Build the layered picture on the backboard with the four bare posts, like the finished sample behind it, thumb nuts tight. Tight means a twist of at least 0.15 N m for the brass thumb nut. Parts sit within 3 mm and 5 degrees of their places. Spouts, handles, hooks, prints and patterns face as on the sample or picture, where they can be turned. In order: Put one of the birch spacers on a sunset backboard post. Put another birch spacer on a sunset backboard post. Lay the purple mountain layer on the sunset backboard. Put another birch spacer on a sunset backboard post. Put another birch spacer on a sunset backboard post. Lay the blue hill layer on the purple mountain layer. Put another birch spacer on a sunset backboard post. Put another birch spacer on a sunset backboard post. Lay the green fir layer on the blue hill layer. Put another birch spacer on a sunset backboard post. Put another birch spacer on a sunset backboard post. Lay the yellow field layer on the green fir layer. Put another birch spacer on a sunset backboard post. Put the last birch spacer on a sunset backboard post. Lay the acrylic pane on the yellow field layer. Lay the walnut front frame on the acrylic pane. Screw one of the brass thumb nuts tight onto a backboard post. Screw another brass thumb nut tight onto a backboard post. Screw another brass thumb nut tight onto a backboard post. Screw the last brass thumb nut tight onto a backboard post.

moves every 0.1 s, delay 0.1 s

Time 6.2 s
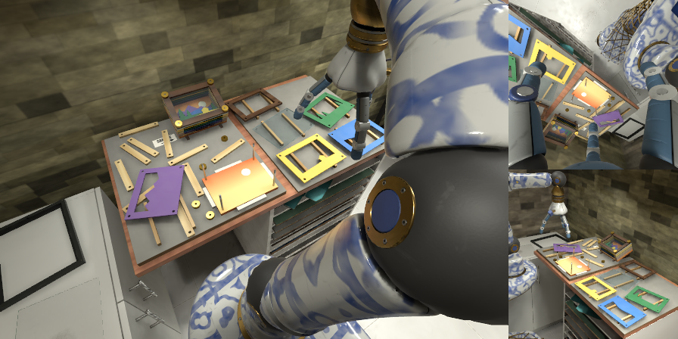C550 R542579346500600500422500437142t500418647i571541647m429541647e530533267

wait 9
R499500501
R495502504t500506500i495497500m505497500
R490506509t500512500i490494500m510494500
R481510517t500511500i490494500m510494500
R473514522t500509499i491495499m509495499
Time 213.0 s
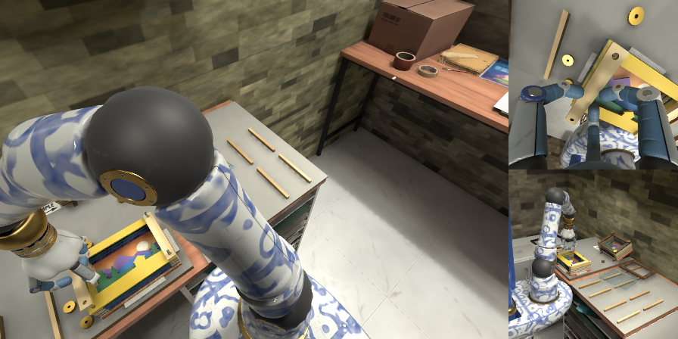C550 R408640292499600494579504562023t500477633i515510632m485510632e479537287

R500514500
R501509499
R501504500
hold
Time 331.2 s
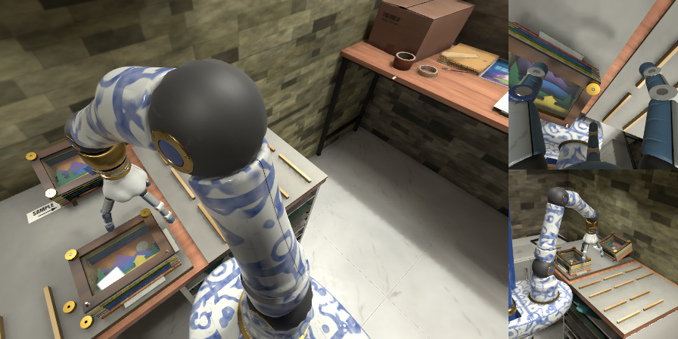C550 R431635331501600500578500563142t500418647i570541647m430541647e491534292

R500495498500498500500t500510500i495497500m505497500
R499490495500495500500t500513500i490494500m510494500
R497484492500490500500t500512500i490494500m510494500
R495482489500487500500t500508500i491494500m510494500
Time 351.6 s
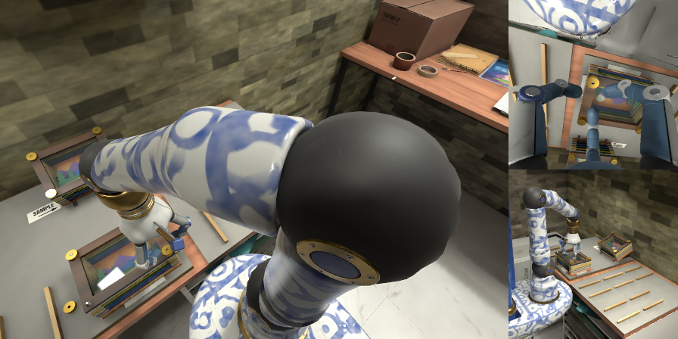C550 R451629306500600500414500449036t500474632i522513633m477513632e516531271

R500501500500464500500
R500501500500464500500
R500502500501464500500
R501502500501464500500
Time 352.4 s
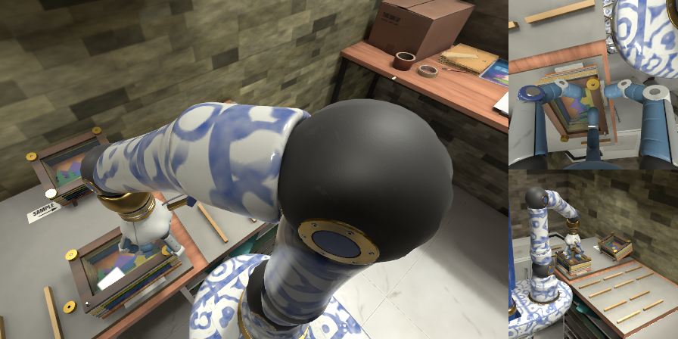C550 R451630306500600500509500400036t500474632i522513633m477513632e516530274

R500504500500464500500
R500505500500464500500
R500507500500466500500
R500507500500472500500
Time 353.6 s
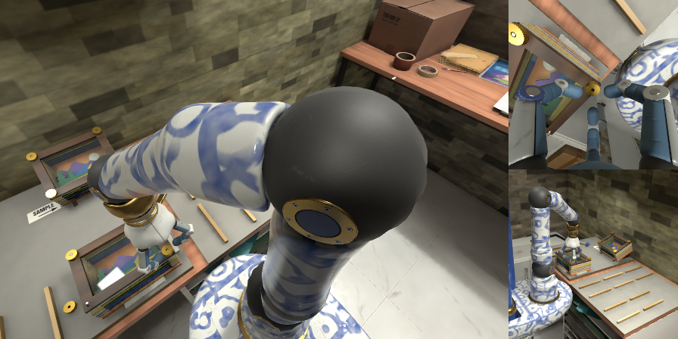C550 R451636306501600500574499433036t500474632i522513633m477513632e513530277

R500514501
R500510500
R500505500
R500502500
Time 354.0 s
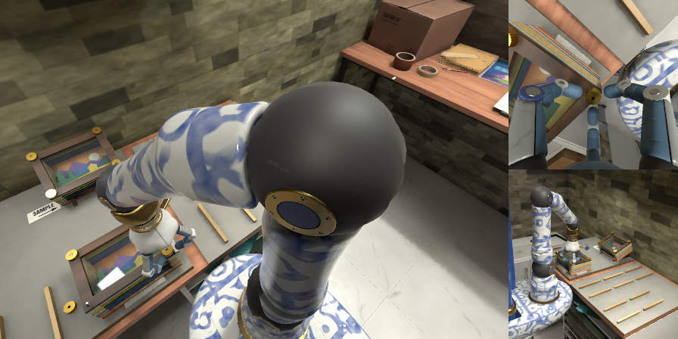C550 R451641306500600500574500433036t500474632i522513633m477513632e511530278

hold
hold
Rt500504500i496498500m504498500
hold
Rt500504500i495498500m504498500
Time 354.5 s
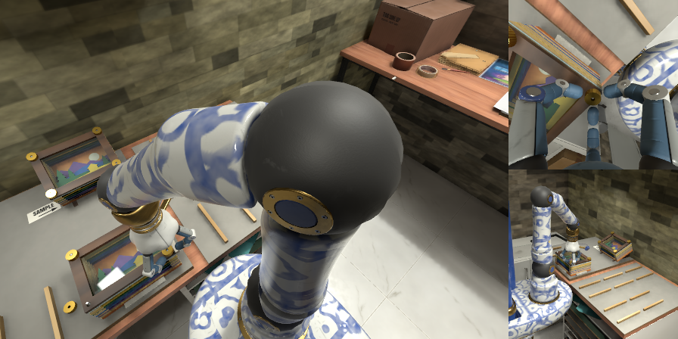C550 R451641306500600501574500433030t500477632i520511633m480512632e511530278

Rt500503500i496498500m504498500
Rt500503500i496498500m504498500
Rt500503500i496497500m504498500
Rt500503500i496497500m504498500
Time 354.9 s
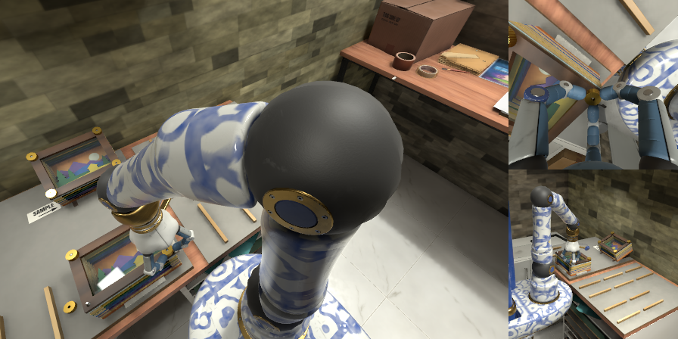C550 R451641306500600501574500433022t500480632i516509633m484510633e511530278

Rt500504500i500500499m499500500
Rt500500499i497499498m502499498
Rt500502498i494497496m505497496
Rt500503497i492495495m508495495
hold
R500500500500507500500
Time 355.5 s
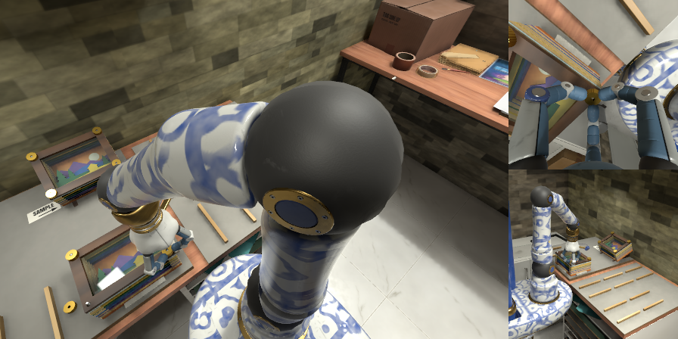C550 R451641306500600501574500433019t500482632i514508632m485509632e511530278

R500500500500518500500i493497496
R500500500500531500500
R500500501500544500500
R500500501500552500500
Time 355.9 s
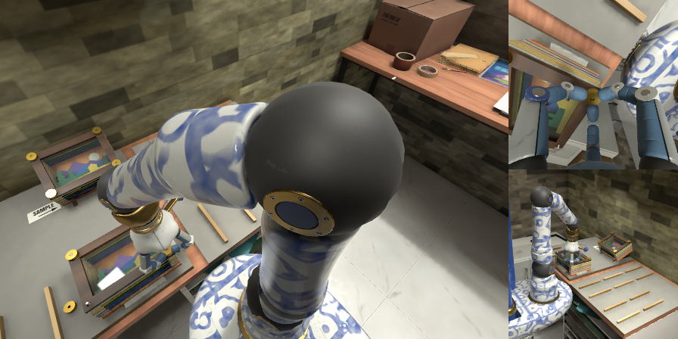C550 R451641306500600501546501411019t500482632i514508632m484509632e511530277

R500500501500554500500m507497496
R500500500500554499500
R500500501500555499500i494496496
R500500501500554500500
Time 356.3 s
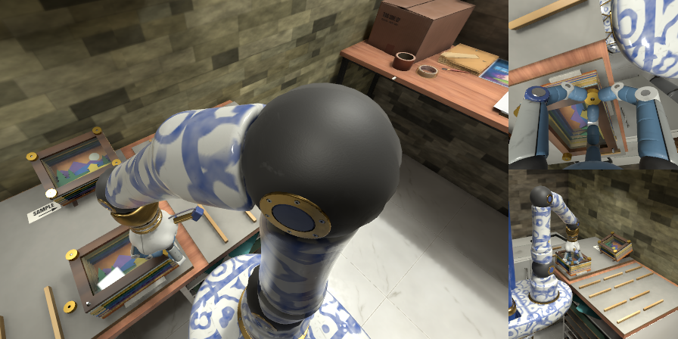C550 R451641306501600501465501406019t500482631i514508632m485509632e510530277

R500500501500554500500
R500500501500554500500
R501500501500555500500
R501500501500555500500
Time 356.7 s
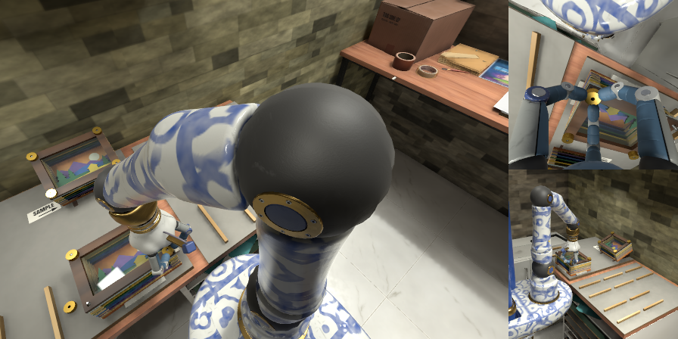C550 R451641306502600500407502463019t500482631i515508632m485509632e509530277

R501500501500554499500
R501500500500553500500
R501501500500554500500m506496496
R501500500500554500500
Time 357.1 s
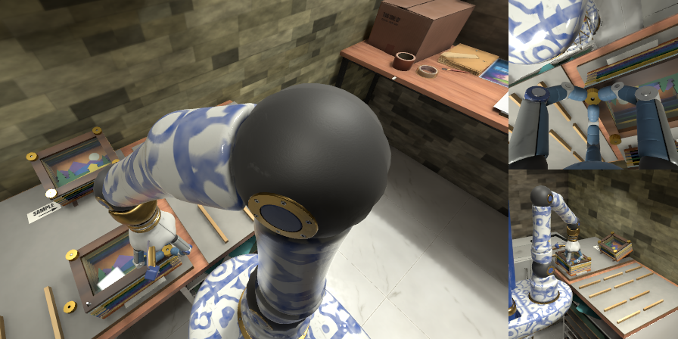C550 R451641306501600499410502543019t500482631i515508632m485509632e509530277

R501500500500554500500i492497496
R501500500500554500500
R501500500500554500500
R501501500500554500500
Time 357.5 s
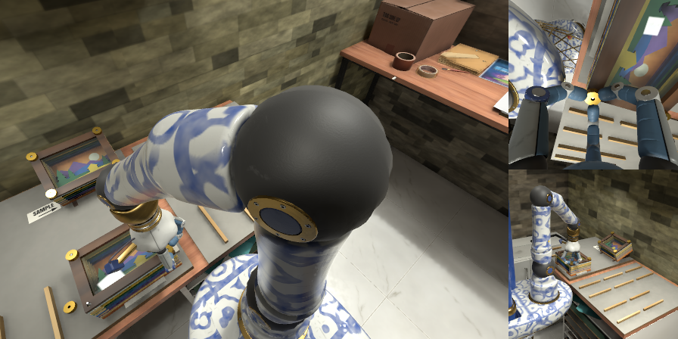C550 R451641306501600499472502596019t500482631i514508632m485509632e509530276

R501500500500554500500
R501500499500554499500
R501501499500555499500
R501500499500554500500
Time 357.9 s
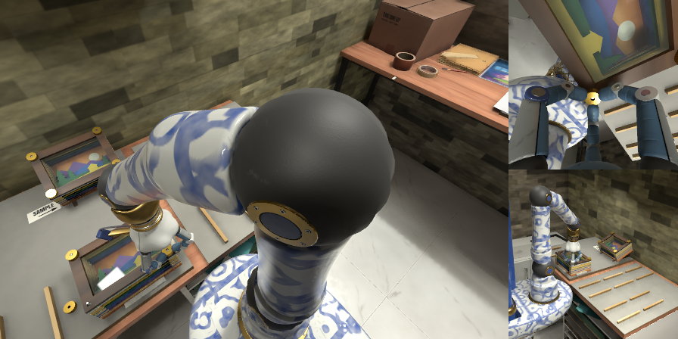C550 R451641306501600499552501585019t500482631i514508632m485509632e509530276

R500500499501554500500
R500501499501555500500
R500500500500555500500
R500500500500548500500
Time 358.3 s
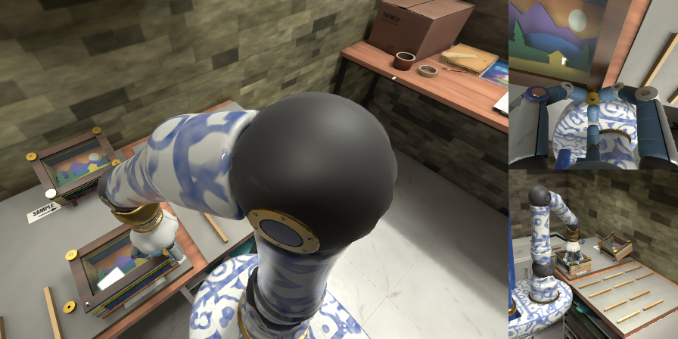C550 R451641306500600500598500519019t500482631i514508632m485509632e509530275

R500501500500537500500
R500500500500523500500
R499500500500510500500
hold
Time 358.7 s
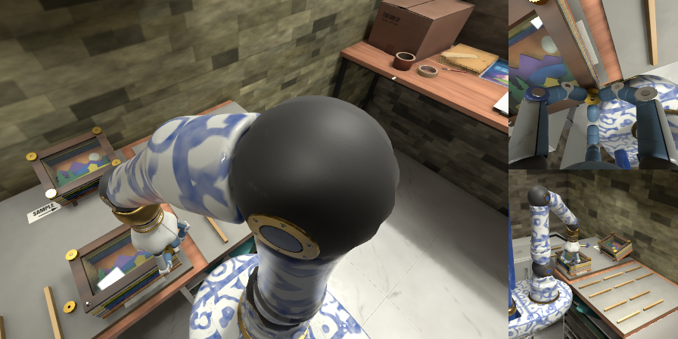C550 R451641306500600500596500471019t500482631i514508632m485508632e509530274

hold
Rt500502499i495497497m505498498
R500499500500498500500t500501500i498499499m502499499
R500499500500487500500t500499500i501500500m499500500
